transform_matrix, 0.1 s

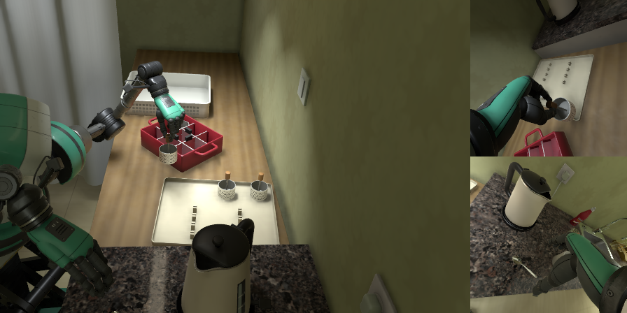R 500 -238 310, 0 0 -100, 100 0 0, 96, tips 15 -12 123, 21 106 124, 4 106 125, -13 107 122, -28 104 102. L 389 414 209, 1 0 -100, -89 46 -1, 4, tips 15 -33 124, 16 -61 125, 6 -44 65, -10 -40 57, -21 -40 52. Base. Camera 880 -678 960, -19 80 -56, 96 28 8
right matrix: 0.001 1.000 -0.005 0.500 1.000 -0.001 -0.003 -0.238 -0.003 -0.005 -1.000 0.310; gripper: 0.096; thumb: 0.015 -0.012 0.123; index: 0.021 0.106 0.124; middle: 0.004 0.106 0.125; ring: -0.013 0.107 0.122; little: -0.028 0.104 0.102
left matrix: -0.463 -0.886 0.014 0.389 -0.886 0.463 0.001 0.414 -0.007 -0.012 -1.000 0.209; gripper: 0.004; thumb: 0.015 -0.033 0.124; index: 0.016 -0.061 0.125; middle: 0.006 -0.044 0.065; ring: -0.010 -0.040 0.057; little: -0.021 -0.040 0.052
base: 0.000 0.000 0.000

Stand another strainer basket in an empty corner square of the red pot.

right matrix: 0.001 1.000 -0.004 0.500 1.000 -0.001 -0.003 -0.238 -0.003 -0.004 -1.000 0.310
left matrix: -0.423 -0.906 0.012 0.356 -0.906 0.423 0.005 0.459 -0.009 -0.008 -1.000 0.208; gripper: 0.000; thumb: 0.016 -0.046 0.120; index: 0.017 -0.049 0.121; middle: 0.006 -0.044 0.063; ring: -0.010 -0.042 0.057; little: -0.021 -0.041 0.051
